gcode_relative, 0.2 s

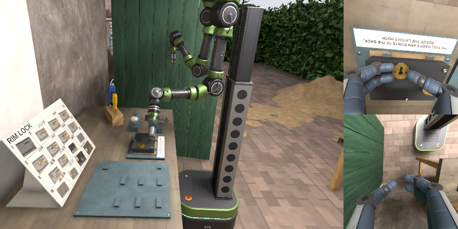R 324 -469 303, -1 0 -100, -8 100 0, 16, tips 0 -17 146, 12 16 147, -12 16 146. L 421 419 37, 4 6 -100, -4 100 6, 22, tips 0 19 128, 12 -20 131, -12 -20 131. Base. Camera 339 1507 616, -2 -93 -37, -100 -1 6

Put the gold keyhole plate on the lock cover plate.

T1 G91 G1 X0.0 Y0.0 Z0.0 A0.0 B0.0 C0.0 S15.5
T2 G91 G1 X-0.3 Y-1.0 Z0.1 A0.0 B0.0 C0.0 S22.2
T2 M100 (thumb) 0.0 4.0 2.0
T2 M100 (index) 0.0 -3.3 0.5
T2 M100 (middle) 0.0 -3.4 1.1
